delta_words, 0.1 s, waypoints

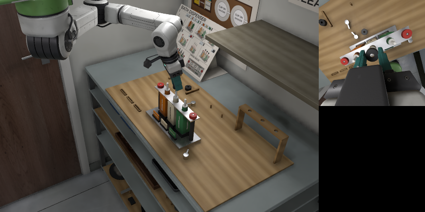R 74 722 1077, 25 97 8, 28 0 -96, 32. Base. Camera 950, 0 61 79, 100 0 0

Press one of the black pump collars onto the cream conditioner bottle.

R right 0 tipaway 0 close 10 B500500500
